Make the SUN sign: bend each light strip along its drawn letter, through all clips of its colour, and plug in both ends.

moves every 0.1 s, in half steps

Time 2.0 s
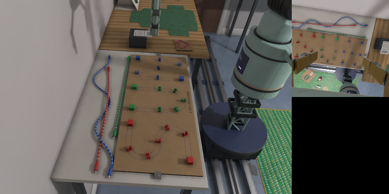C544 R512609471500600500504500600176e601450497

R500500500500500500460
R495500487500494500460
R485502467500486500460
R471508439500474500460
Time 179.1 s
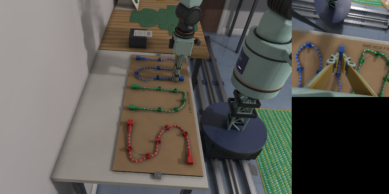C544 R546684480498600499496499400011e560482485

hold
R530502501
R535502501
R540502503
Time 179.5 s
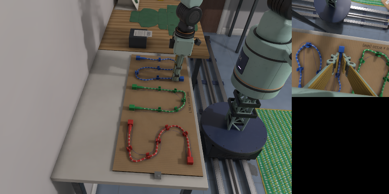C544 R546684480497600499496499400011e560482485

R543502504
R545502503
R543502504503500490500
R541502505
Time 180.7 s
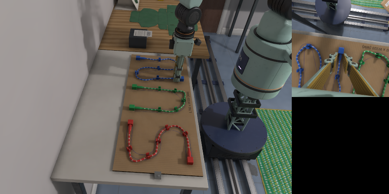C544 R547684480500600500496500400024e560482484

R502502499500500500500
R500500500500500500504
R500484500
R498466501
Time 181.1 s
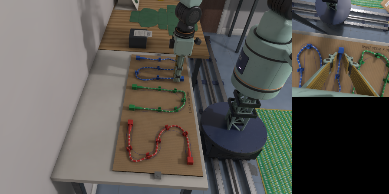C544 R547682480500600501496501400028e561481484

R509458501500500500522
R525462498
R544468497
R558474498
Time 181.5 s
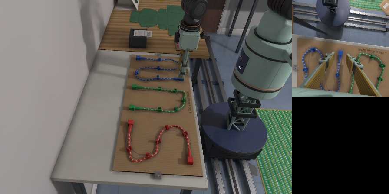C544 R553674480499600500496500400050e569474485

R558482498
R549488497
R532492498
hold
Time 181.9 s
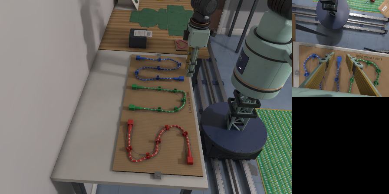C544 R562671479499600500496500400050e575469484

hold
R501504502
hold
hold
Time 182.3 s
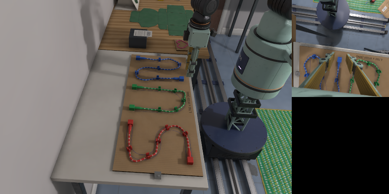C544 R562672480500600500496500400050e574470484

R500480500500500500540
R500456500
R502424499
R499408498
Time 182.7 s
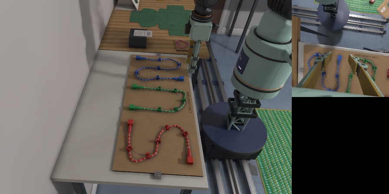C544 R562661479500600500496500400078e583463487

R500398500
R500400500
R500418500
R500440500
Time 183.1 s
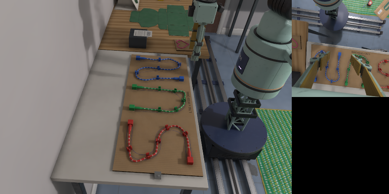C544 R562642479499600500496500400090e604449494

R498468501
hold
hold
hold
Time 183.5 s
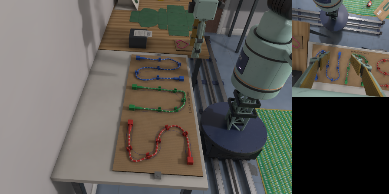C544 R562639479500600500496500400090e608447496

hold
hold
hold
hold
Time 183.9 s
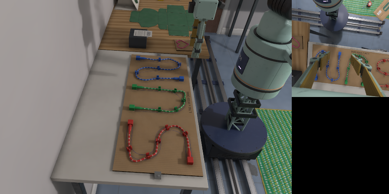C544 R562639479500600500496500400090e608447495

hold
hold
hold
hold
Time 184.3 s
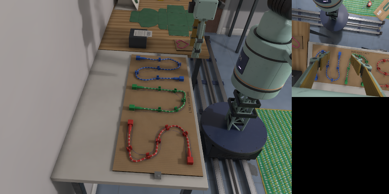C544 R562639479500600500496500400090e608447495

done
